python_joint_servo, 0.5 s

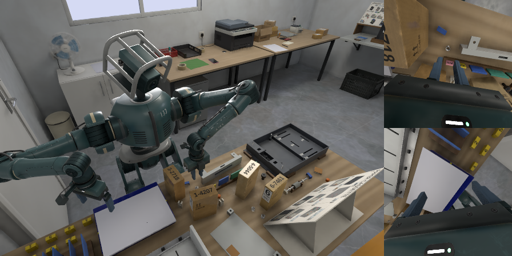R joints 117 81 -99 134 -74 100 -77, 298 -303 990, 0 0 -100, -74 -67 0, 110. L joints 121 33 -124 134 98 -62 91, 304 120 892, 1 1 -100, 0 100 1, 28. Torso joints 337. Base. Camera 865 -221 1673, -69 39 -61, 51 86 -2
right.servo_j([2.046, 1.410, -1.723, 2.346, -1.289, 1.743, -1.349])
right.gripper.move(0.110)
left.servo_j([2.113, 0.574, -2.171, 2.341, 1.713, -1.078, 1.596])
left.gripper.move(0.028)
torso.move(0.337)
base.move(0.000, 0.000, 0.000)

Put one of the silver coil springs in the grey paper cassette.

right.servo_j([2.039, 1.450, -1.722, 2.349, -1.309, 1.756, -1.358])
left.servo_j([2.082, 0.552, -2.186, 2.336, 1.668, -1.053, 1.627])
